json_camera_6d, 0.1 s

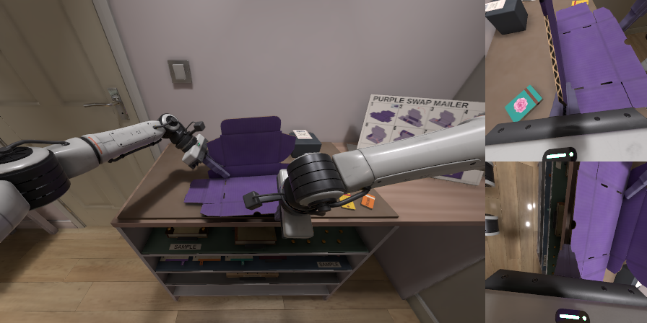R 103 152 449, 2 49 87, 2 -87 49, 0. L -64 48 616, 66 61 45, 0 60 -80, 3. Base. Camera 436, 0 -81 -59
{"right": {"position": [0.103, 0.152, 0.449], "rotation": [-1.000, -0.006, 0.024, 0.017, -0.871, 0.490], "gripper": 0.000}, "left": {"position": [-0.064, 0.048, 0.616], "rotation": [0.755, -0.524, -0.395, -0.003, 0.599, -0.801], "gripper": 0.003}, "base": [0.000, 0.000, 0.000]}

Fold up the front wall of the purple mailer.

{"right": {"position": [0.100, 0.125, 0.466], "rotation": [-1.000, -0.017, 0.018, 0.024, -0.866, 0.500], "gripper": 0.000}, "left": {"position": [-0.058, 0.059, 0.614], "rotation": [0.771, -0.495, -0.400, -0.043, 0.587, -0.808], "gripper": 0.000}, "base": [0.000, 0.000, 0.000]}
